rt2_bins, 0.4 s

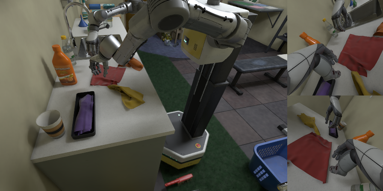R 677 -288 1031, 2 5 -100, 42 91 5, 30, tips 15 29 134, 25 75 135, 7 75 135, -12 73 131. L 657 -26 1032, 3 -4 -100, -63 77 -5, 30, tips 15 -28 134, 25 -74 135, 7 -74 135, -12 -74 131. Base. Camera 641 734 1505, -23 -72 -66, -96 28 3

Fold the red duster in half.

0 129 122 125 126 129 81 188 128 125 128 128 127 128 128 127 128 128 128 128 110 106 126 129 128 143 188 128 127 128 127 128 128 128 129 128 128 128 128 128 128 128
